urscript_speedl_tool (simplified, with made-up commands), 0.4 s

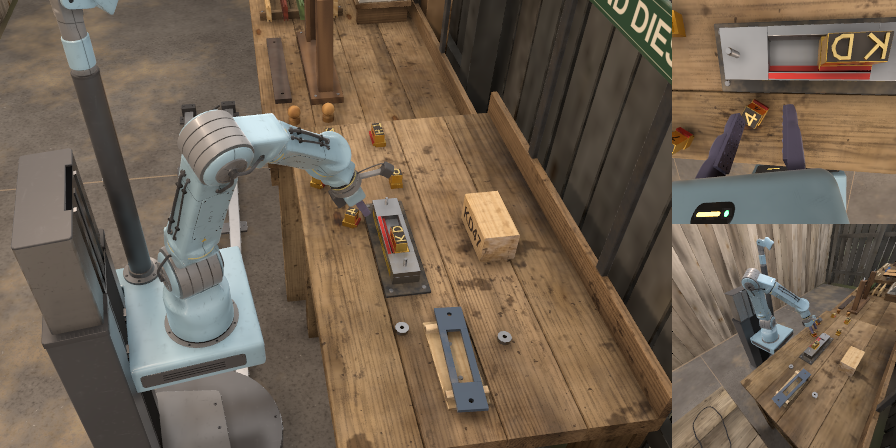R 66 992 1110, 43 89 15, 34 -1 -94, 45. Base. Camera 1084, 0 68 73, 100 0 0

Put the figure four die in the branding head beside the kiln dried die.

speedl(in_tool([-0.015, -0.035, -0.001, 0.72, 0.49, -1.06]), a=5)
rq_move(96)
set_base([0.000, 0.000, 0.000])
